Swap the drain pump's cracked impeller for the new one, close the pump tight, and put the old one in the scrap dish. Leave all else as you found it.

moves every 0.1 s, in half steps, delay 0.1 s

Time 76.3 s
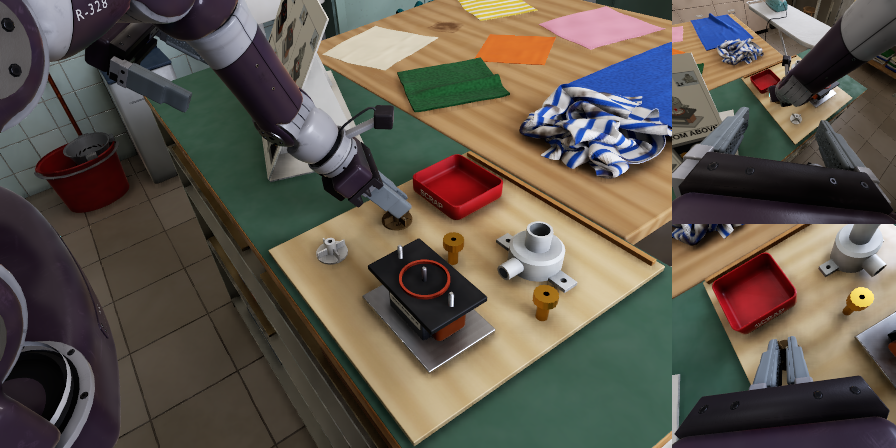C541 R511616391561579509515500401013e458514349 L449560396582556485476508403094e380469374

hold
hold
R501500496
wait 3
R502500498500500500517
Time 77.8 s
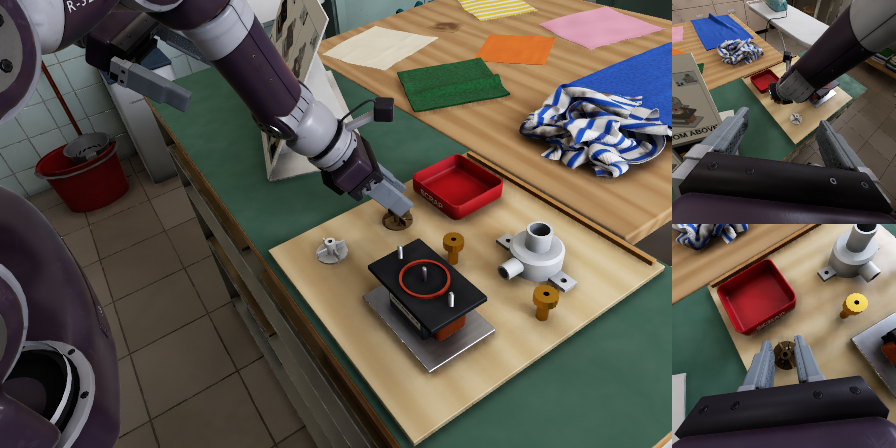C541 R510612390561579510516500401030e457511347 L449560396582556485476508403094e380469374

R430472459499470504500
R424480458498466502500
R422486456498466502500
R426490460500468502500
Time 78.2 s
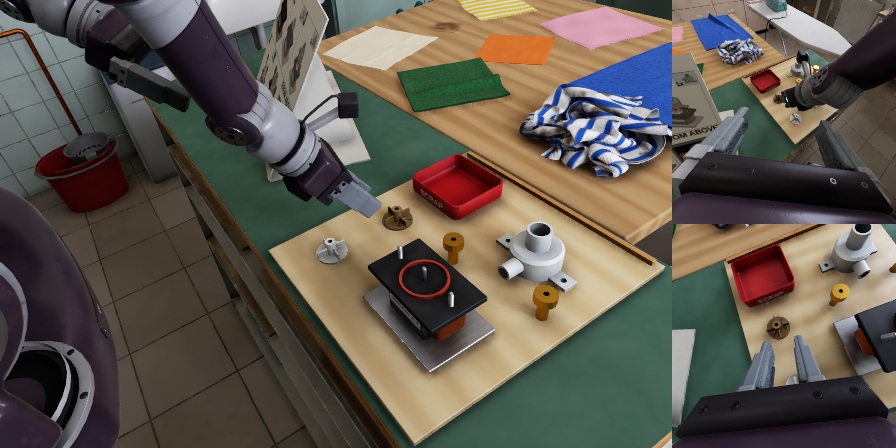C541 R496606383556580522537500407030e450501337 L449560396582556485476508403094e380470374

R437496462500472502500
R455504473500480500500
R477512486
R493514497
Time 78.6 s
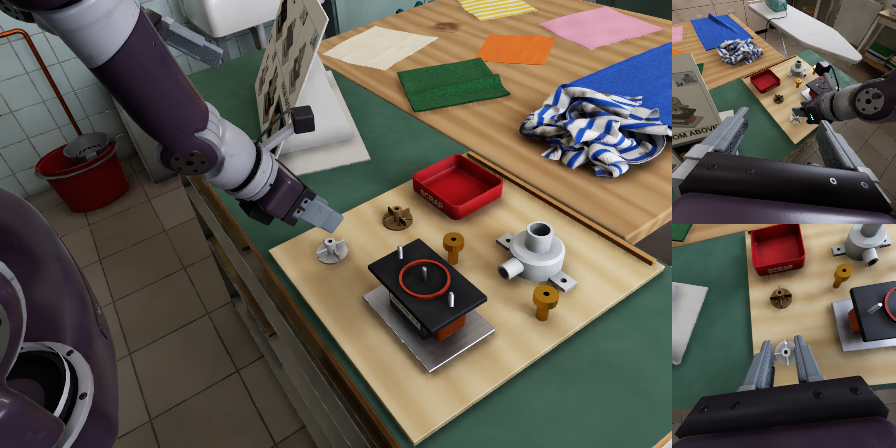C541 R483605376551580533554500416030e443497327 L449560396582556485476508403094e380470375

R500510500
hold
hold
hold
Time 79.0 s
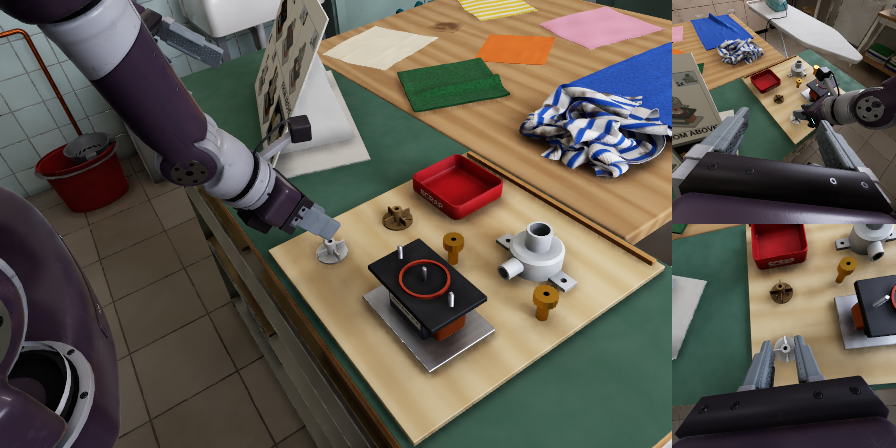C541 R483607376550580533555500416030e443499328 L449560396582556485476508403094e380470374

R509520507
R516540513
R514542510
R505532503
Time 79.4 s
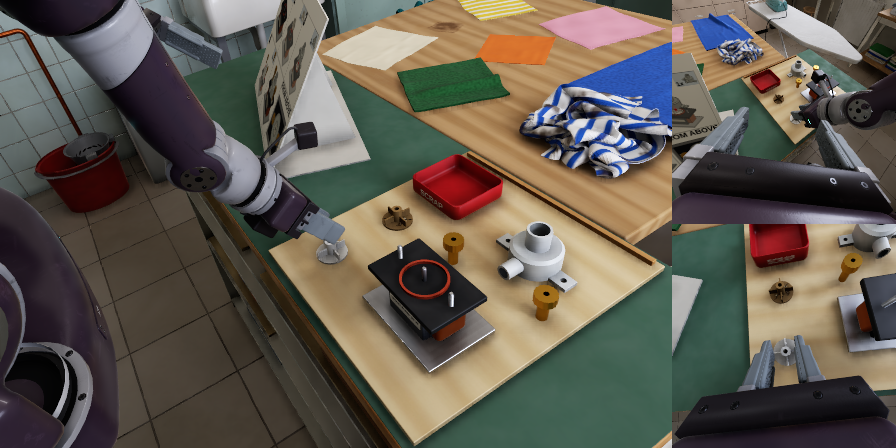C541 R484612378550580533555500416030e445503330 L449560396582556485477508403094e380470374

R500518500500498500500
R498510498
R500502498
hold
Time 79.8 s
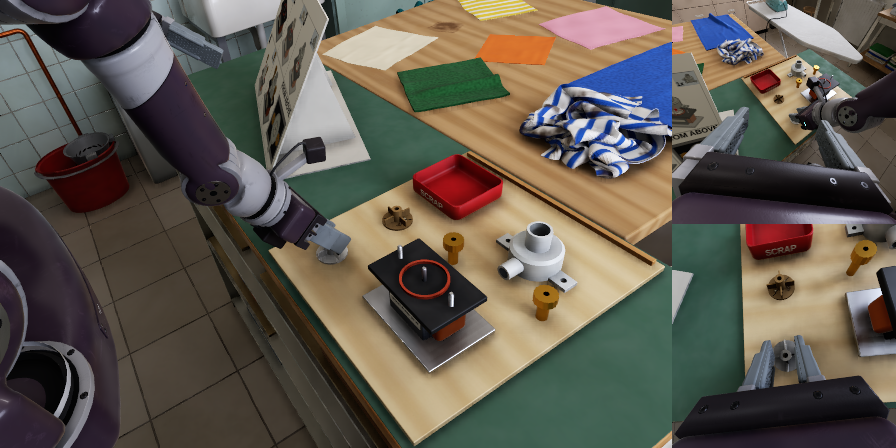C541 R485616379550580533555500417030e446507332 L449560396582556485476508403094e380470374

hold
R500500498500500500470
hold
hold
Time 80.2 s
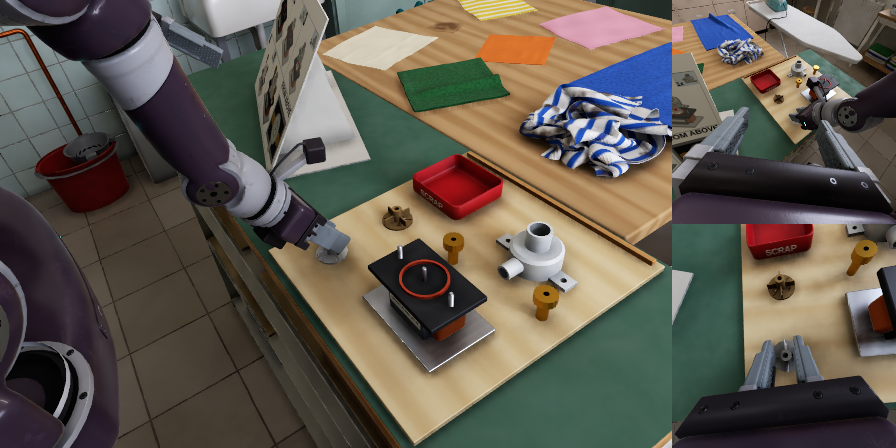C541 R485616379550580533555500417014e446507332 L449560396582556485476508403094e380470375

hold
R500496498
R500484498
R503458493500502500500
R510428486500506500500
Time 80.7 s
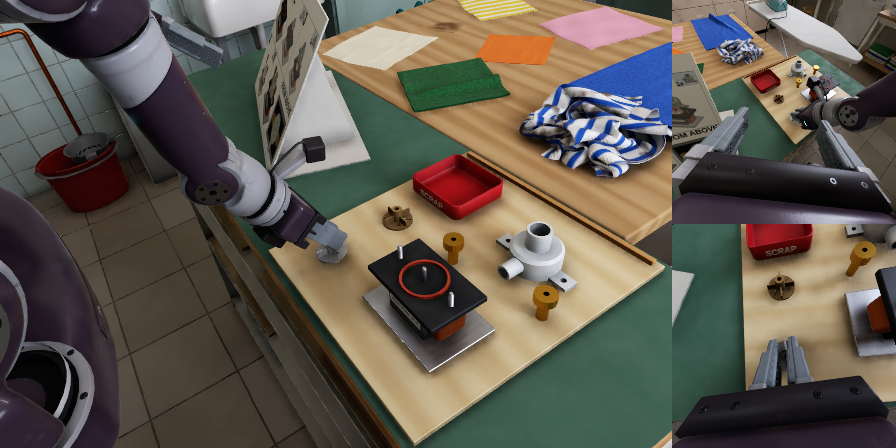C541 R485616378550580533555500417014e446506331 L449560396582556485476508403094e380470374

R525414469500512500500
R544416450498518502500
R560428433498524502500
R570444423498530500500
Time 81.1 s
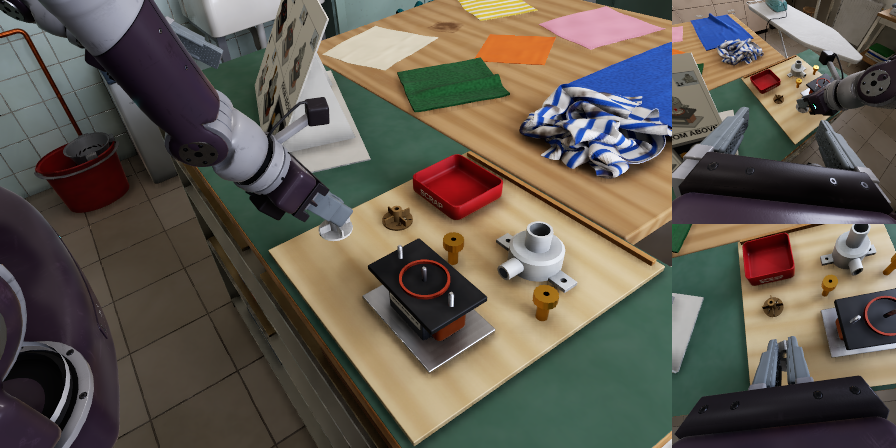C541 R490599373552580530549501413014e446493324 L449560396582556485476508403094e380470375

R577462416498534498500
R578474412500534498500
R573486415500532498500
R564498424499530496500
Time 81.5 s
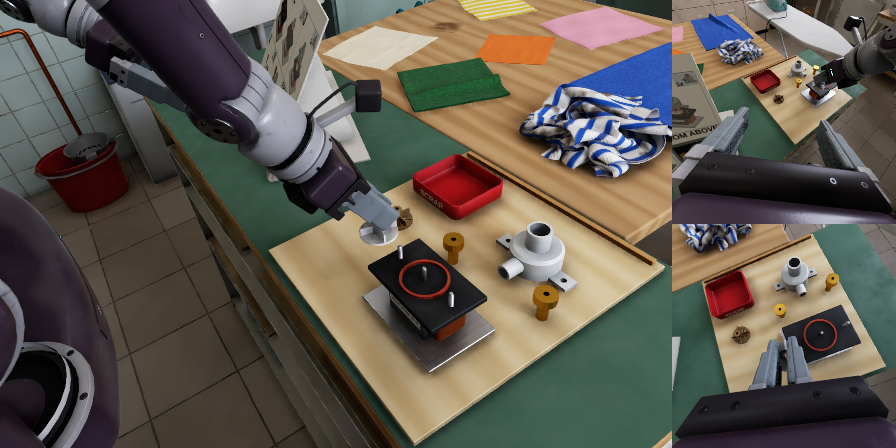C541 R506590356556581518529501404014e450485315 L449560396582556485476508403094e380470375

R546510446497522496500
R520514474
R503514493
R500508498
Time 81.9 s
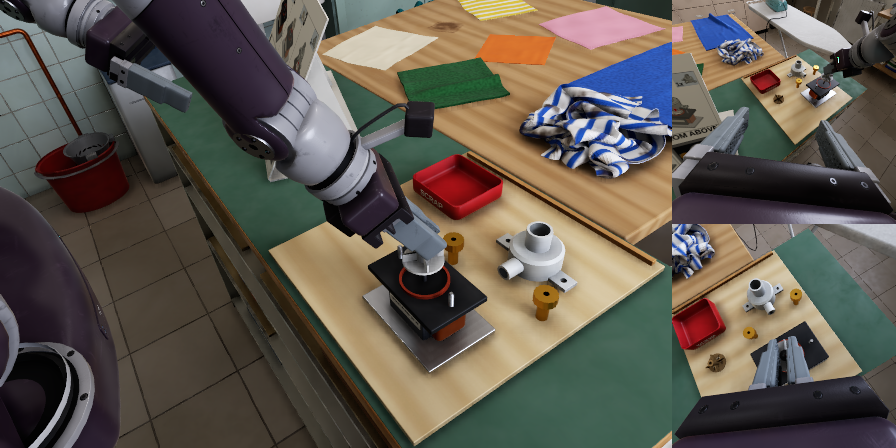C541 R516592344559580509515500401014e455487313 L449560396582556485476508403094e380470374

hold
R498500498
hold
hold
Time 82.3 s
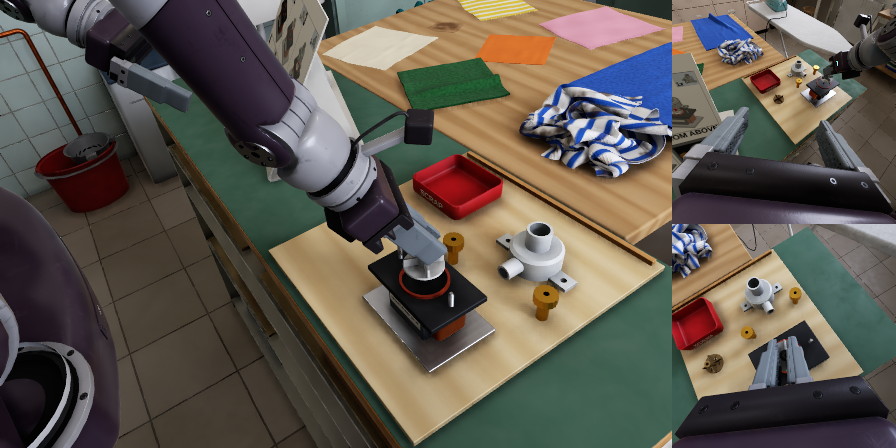C541 R516593344560580508515499401014e455488314 L449560396582556485476508403094e380470374

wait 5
R500502500
R500504502
R500506502
R500506500
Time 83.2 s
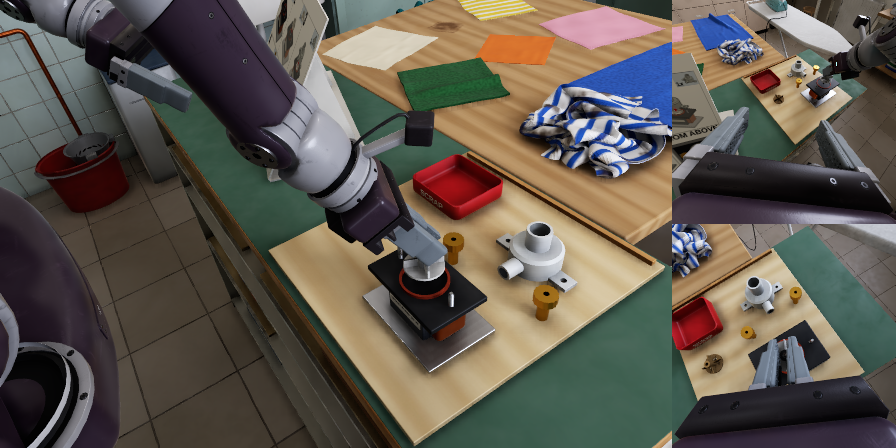C541 R516594345559580508515499401014e456488314 L449560396582556485476508403094e380470374

R498508498
R498510498
hold
R500502498
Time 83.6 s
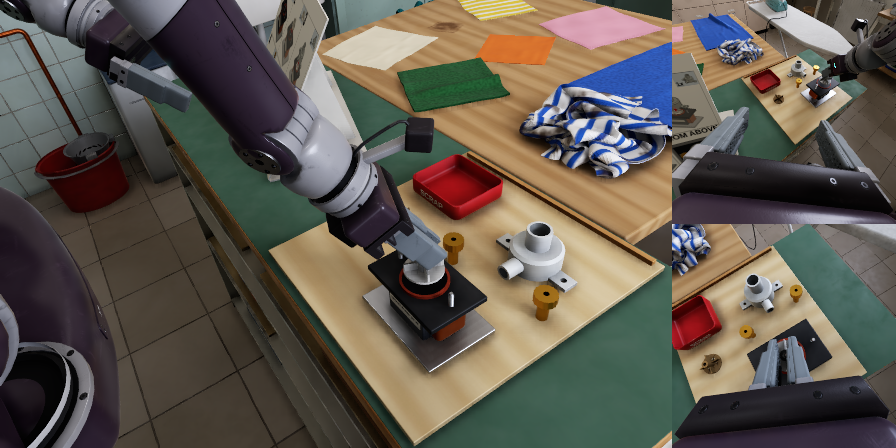C541 R516596345559580508515499401014e456490315 L449560396582556485476508403094e380470374

hold
hold
R498506500
R498516498
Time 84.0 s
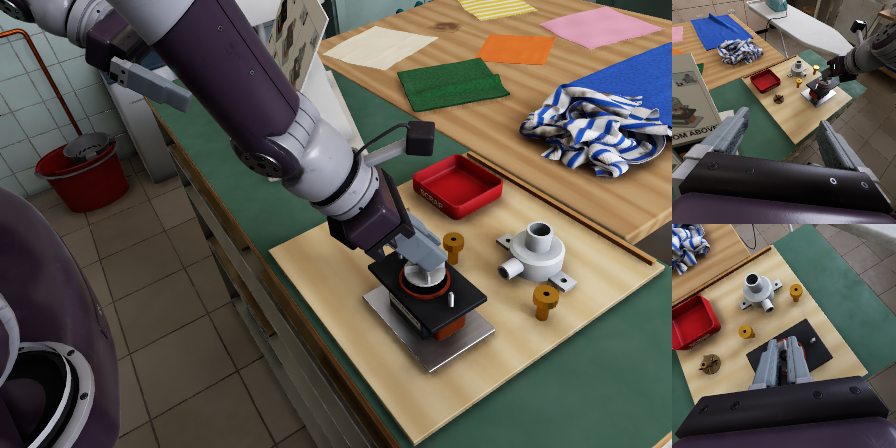C541 R516596345559580508515500401014e456490315 L449560396582556485476508403094e380470374

R500516498
R500512498
R500508500
R498506500
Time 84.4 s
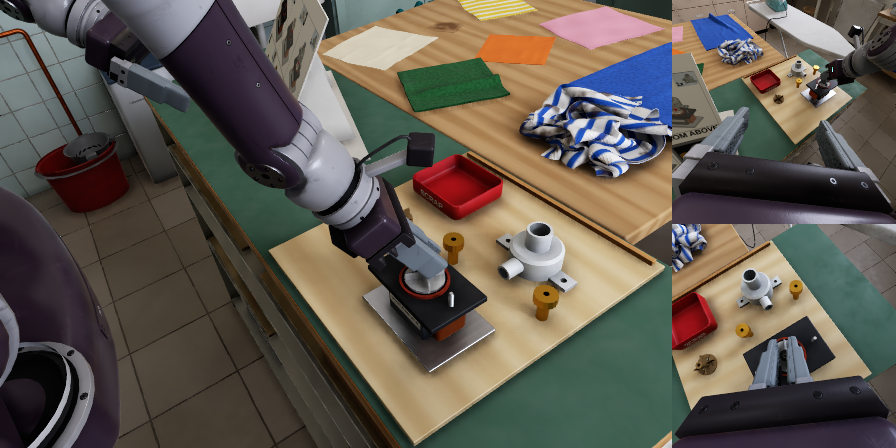C541 R516600345559580508515500401014e457493316 L449560396582556485476508403094e380470374

hold
R498504500500500502500
hold
hold
